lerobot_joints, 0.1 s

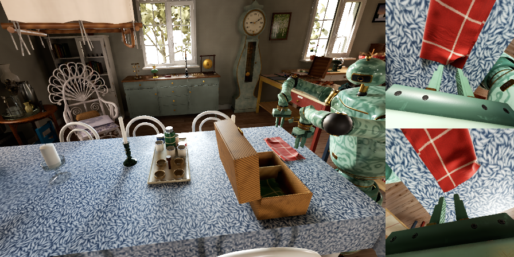R joints 126 48 -109 123 127 -95 10, 459 -197 104, 0 0 -100, 100 0 0, 20. L joints 121 23 -103 123 124 -91 60, 403 54 90, 1 0 -100, -91 -42 0, 29. Torso joints 177. Base. Camera 857 1073 683, 16 -88 -44, -99 -17 -3
{"right_j1.pos": 126.3, "right_j2.pos": 48.2, "right_j3.pos": -109.4, "right_j4.pos": 122.6, "right_j5.pos": 127.3, "right_j6.pos": -95.1, "right_j7.pos": 9.8, "right_grip.pos": 18, "left_j1.pos": 121.4, "left_j2.pos": 22.8, "left_j3.pos": -103.4, "left_j4.pos": 123.4, "left_j5.pos": 124.1, "left_j6.pos": -91.0, "left_j7.pos": 60.1, "left_grip.pos": 27, "t1.pos": 176.9, "forward.pos": 0.0, "left.pos": 0.0, "turn_left.pos": 0.0}

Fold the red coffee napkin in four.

{"right_j1.pos": 126.3, "right_j2.pos": 48.3, "right_j3.pos": -109.3, "right_j4.pos": 122.6, "right_j5.pos": 127.2, "right_j6.pos": -95.1, "right_j7.pos": 9.7, "right_grip.pos": 18, "left_j1.pos": 121.1, "left_j2.pos": 20.8, "left_j3.pos": -105.5, "left_j4.pos": 121.3, "left_j5.pos": 122.3, "left_j6.pos": -88.6, "left_j7.pos": 67.7, "left_grip.pos": 27, "t1.pos": 176.9, "forward.pos": 0.0, "left.pos": 0.0, "turn_left.pos": 0.0}
